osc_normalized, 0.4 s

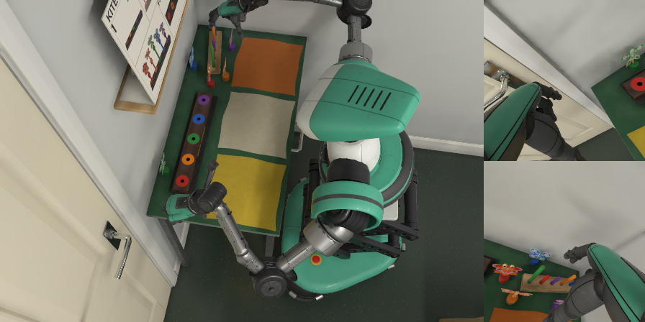R 523 -450 982, 7 6 -100, 96 -28 5, 96, tips 15 -12 123, 23 106 124, 6 106 125, -10 40 66, -21 39 60. L 545 246 966, 0 0 -100, -100 0 0, 72, tips 15 12 123, 15 -105 124, 6 -44 75, -10 -40 66, -21 -38 60. Base. Camera 278 706 2293, 8 -44 -89, -99 -14 -2

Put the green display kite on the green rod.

[0.124, 0.048, -0.133, -0.017, 0.054, 0.128, -1.00, 0.000, 0.000, 0.000, 0.000, 0.000, 0.000, 0.000, 0.000, 0.000, 0.000, 0.000, 0.000, 0.000, 0.000, 0.000, 0.000, 0.000, 0.000, 0.000, 0.000, 0.000, -0.49, 0.000, 0.000, 0.000, 0.000, 0.000, 0.000, 0.000, 0.000, 0.000, 0.000, 0.000, 0.000, 0.000, 0.000, 0.000, 0.000, 0.000, 0.000]
